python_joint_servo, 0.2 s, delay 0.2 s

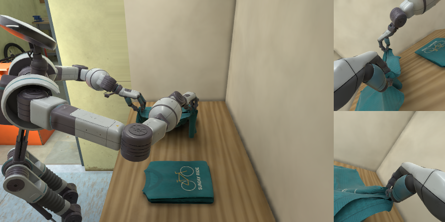R joints 97 49 -85 98 37 -30 49, 875 -125 253, 43 22 -88, 78 40 48, 0, tips 23 53 151, 29 73 154, 6 71 153. L joints 78 53 -71 137 25 -64 59, 592 42 227, 30 -16 -94, -83 44 -34, 0, tips 22 -53 150, 29 -74 154, 7 -72 154. Torso joints 498. Base. Camera 163 -1316 994, 36 80 -48, 91 -42 -1
right.servo_j([1.690, 0.852, -1.477, 1.711, 0.643, -0.518, 0.851])
right.gripper.move(0.000)
right.move_thumb(0.023, 0.053, 0.151)
right.move_index(0.029, 0.073, 0.154)
right.move_middle(0.006, 0.071, 0.153)
left.servo_j([1.362, 0.923, -1.244, 2.385, 0.430, -1.111, 1.032])
left.gripper.move(0.000)
left.move_thumb(0.022, -0.053, 0.150)
left.move_index(0.029, -0.074, 0.154)
left.move_middle(0.007, -0.072, 0.154)
torso.move(0.498)
base.move(0.000, 0.000, 0.000)

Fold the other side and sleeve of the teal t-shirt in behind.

right.servo_j([1.658, 0.963, -1.530, 1.733, 0.709, -0.447, 0.770])
right.move_thumb(0.025, 0.075, 0.141)
right.move_index(0.029, 0.055, 0.147)
right.move_middle(0.006, 0.064, 0.150)
left.servo_j([1.302, 0.761, -1.316, 2.355, 0.327, -1.206, 1.049])
left.move_thumb(0.025, -0.074, 0.141)
left.move_index(0.029, -0.054, 0.146)
left.move_middle(0.006, -0.065, 0.150)
